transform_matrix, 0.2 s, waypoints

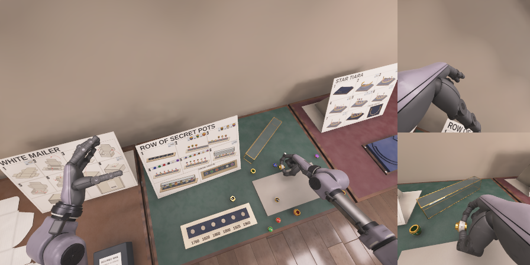R 380 -478 49, 17 52 -84, 89 -44 -9, 9, tips 15 29 108, 22 60 110, 5 45 62, -12 43 56, -28 40 50. L 482 169 407, 42 -90 -13, -88 -38 -28, 96, tips 15 12 123, 26 -105 124, 5 -106 125, -16 -106 122, -40 -102 103. Base. Head -17 60. Camera 224 -20 877, 47 -15 -87, -30 -96 0
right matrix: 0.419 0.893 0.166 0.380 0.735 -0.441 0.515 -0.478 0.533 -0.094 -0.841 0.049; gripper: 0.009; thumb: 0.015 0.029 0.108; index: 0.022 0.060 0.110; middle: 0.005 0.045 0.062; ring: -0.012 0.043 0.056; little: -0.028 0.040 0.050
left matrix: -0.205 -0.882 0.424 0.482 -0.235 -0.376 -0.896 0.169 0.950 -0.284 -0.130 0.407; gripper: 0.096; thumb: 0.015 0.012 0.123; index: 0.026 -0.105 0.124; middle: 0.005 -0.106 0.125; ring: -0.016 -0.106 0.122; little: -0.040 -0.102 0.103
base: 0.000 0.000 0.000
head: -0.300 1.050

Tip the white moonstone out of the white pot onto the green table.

right matrix: 0.367 0.930 -0.020 0.334 0.870 -0.335 0.360 -0.478 0.328 -0.149 -0.933 0.056; gripper: 0.000; thumb: 0.017 0.039 0.104; index: 0.021 0.050 0.105; little: -0.027 0.040 0.051
left matrix: -0.205 -0.882 0.425 0.482 -0.235 -0.377 -0.896 0.169 0.950 -0.283 -0.130 0.407
base: 0.000 -0.001 0.000
